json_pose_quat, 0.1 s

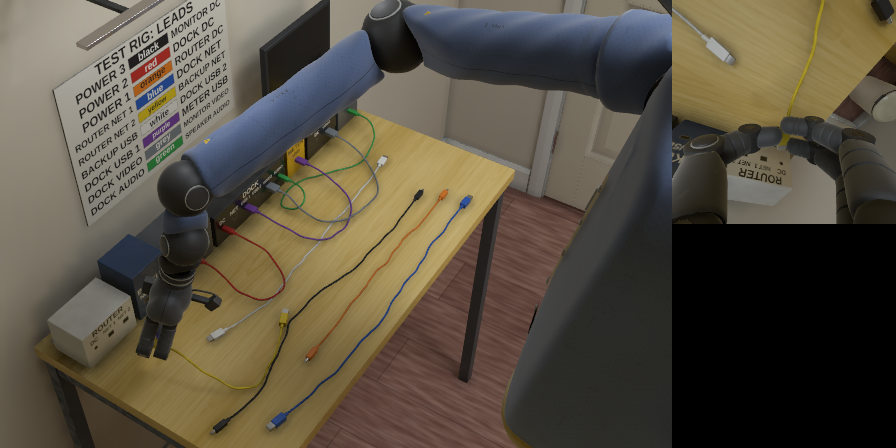R 818 113 76, 23 16 -96, -41 91 6, 1, tips 0 -14 158, 15 5 158, -15 14 163. Base. Camera -13 810 1370, 39 -61 -69, -84 -55 0
{"arm": {"position": [0.818, 0.113, 0.076], "rotation": [0.132, -0.205, 0.968, 0.056], "gripper": 0.001, "thumb": [0.000, -0.014, 0.158], "index": [0.015, 0.005, 0.158], "middle": [-0.015, 0.014, 0.163]}, "base": [0.000, 0.000, 0.000]}

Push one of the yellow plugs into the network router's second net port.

{"arm": {"position": [0.842, 0.095, 0.065], "rotation": [0.136, -0.133, 0.981, 0.047], "gripper": 0.000, "thumb": [0.000, -0.008, 0.156], "middle": [-0.015, 0.004, 0.157]}}
